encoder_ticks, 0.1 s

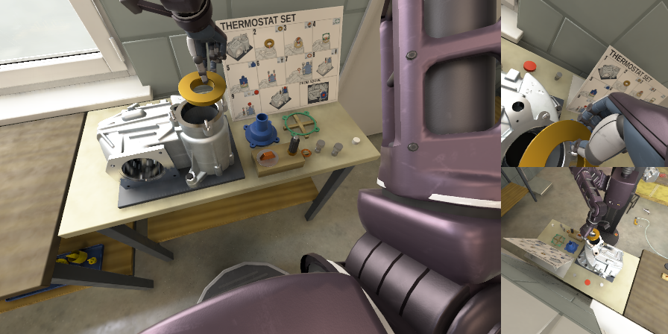R joints 134 17 -130 88 109 -73 86, 533 -76 968, -22 7 -97, 84 -49 -23, 12, tips 13 25 104, 22 48 104, 5 50 105, -9 36 47, -18 35 43. Torso joints 515. Base. Head -20 57. Camera 118 -25 1223, 52 -19 -84, -34 -94 0
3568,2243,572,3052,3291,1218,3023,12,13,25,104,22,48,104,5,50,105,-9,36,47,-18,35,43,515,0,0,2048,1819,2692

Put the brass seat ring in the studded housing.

3551,2222,579,3050,3289,1225,3048,0,19,63,82,18,35,98,4,27,90,-9,35,47,-18,35,43,515,0,0,2048,1819,2692
